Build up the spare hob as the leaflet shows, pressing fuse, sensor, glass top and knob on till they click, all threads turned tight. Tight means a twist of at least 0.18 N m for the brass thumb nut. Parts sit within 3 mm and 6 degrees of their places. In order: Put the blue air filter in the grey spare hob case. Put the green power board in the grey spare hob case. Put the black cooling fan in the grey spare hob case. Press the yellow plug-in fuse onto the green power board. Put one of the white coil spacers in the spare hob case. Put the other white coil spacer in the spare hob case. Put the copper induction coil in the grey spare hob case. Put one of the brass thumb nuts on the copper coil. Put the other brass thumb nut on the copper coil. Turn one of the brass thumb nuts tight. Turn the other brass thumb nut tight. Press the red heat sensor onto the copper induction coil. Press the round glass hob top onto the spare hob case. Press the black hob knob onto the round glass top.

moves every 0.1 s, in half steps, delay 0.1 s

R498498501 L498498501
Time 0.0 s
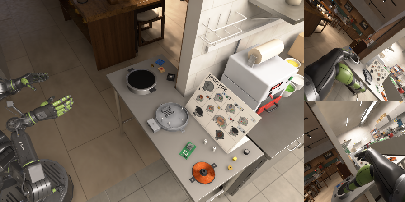C550 R392702427542515590586461466096t515488623i521606624m504606625r487607622l472604602e382737332 L342726479596508474474502403096t515512623i521394624m504394625r487393622l472396602e266777515

R498496501 L498496501
R498488501e500490500 L498488501e500490500
R497476502e500478500 L498478501e500480500
R496466501e500470500 L497468502e500468500
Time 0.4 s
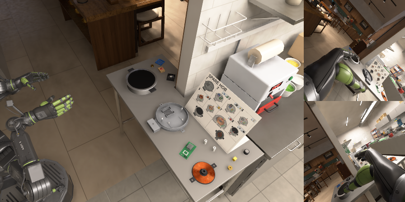C550 R392699427542515590586461466096t515488623i521606624m504606625r487607622l472604602e382734332 L342724479596508474474502404096t515512623i521394624m504394625r487393622l472396602e266775515

R498460501e500464500 L497460502e502462499
R498450501e500456500 L498450501e503452500
R498446501e497452500 L498446501e504448499
R498452501e497456500 L497452500e503454500
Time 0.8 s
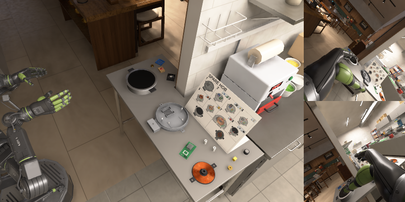C550 R392690427542515589586461466096t515488623i521606624m504606625r487607622l472604602e382725332 L342714479596508474474502404096t515512623i521394624m504394625r487393622l472396602e266765515

R496456501e500460500 L497458500e502460499
R496460501e503462500 L498462501e500462500
R498460501e502462499 L498460501e500460500
R498458501e500460500 L497456502e500458500
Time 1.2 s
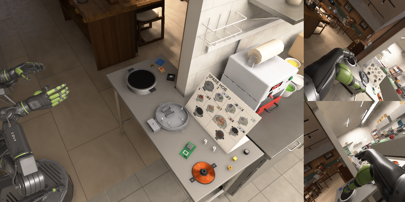C550 R392681427542515589586461466096t515488623i521606624m504606625r487607622l472604602e382716332 L342705479596508474474502404096t515512623i521394624m504394625r487393622l472396602e266756515

R498458501e500460500 L497458500e500460500
R496456501e500458500 L497458500e500458500
R496454501e500458500 L497456500e500458500
R497456500e501460502 L497456502e500458500
